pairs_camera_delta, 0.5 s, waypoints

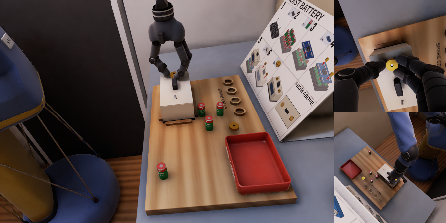R 17 -134 773, 15 76 64, 95 8 -32, 18, tips 0 -21 176, 15 20 178, -15 18 178. Base. Camera 515, -15 -76 -64

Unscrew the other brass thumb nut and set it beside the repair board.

position x=+1 y=-2 z=+0 rotation rx=+2.3 ry=+12.2 rz=+10.4 grip=+18 thumb thumb_x=+0 thumb_y=-8 thumb_z=+0 index index_x=+0 index_y=+9 index_z=+0 middle middle_x=+0 middle_y=+9 middle_z=+0 | base forward=+0 left=+0 turn_left=+0.0
